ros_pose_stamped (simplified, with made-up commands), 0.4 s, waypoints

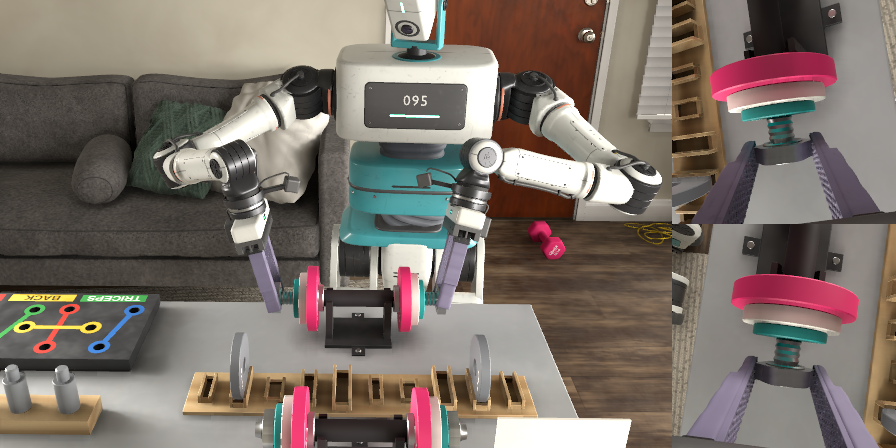R 475 -240 81, 4 24 -97, 100 7 6, 53. L 452 58 81, 32 -22 -92, -95 -7 -32, 52. Base. Camera 1555 -27 752, -90 -8 -43, -9 100 0
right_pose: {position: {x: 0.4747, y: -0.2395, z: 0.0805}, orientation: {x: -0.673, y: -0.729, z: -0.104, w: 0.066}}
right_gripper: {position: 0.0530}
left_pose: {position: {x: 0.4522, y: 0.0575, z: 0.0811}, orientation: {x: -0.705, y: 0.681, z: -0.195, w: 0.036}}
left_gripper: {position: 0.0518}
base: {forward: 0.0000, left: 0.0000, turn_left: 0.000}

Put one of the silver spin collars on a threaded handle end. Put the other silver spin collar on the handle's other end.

right_pose: {position: {x: 0.4750, y: -0.2385, z: 0.0815}, orientation: {x: -0.679, y: -0.723, z: -0.055, w: 0.114}}
right_gripper: {position: 0.0389}
left_pose: {position: {x: 0.4518, y: 0.0555, z: 0.0806}, orientation: {x: -0.682, y: 0.675, z: -0.261, w: 0.104}}
left_gripper: {position: 0.0392}
base: {forward: 0.0000, left: 0.0001, turn_left: 0.000}
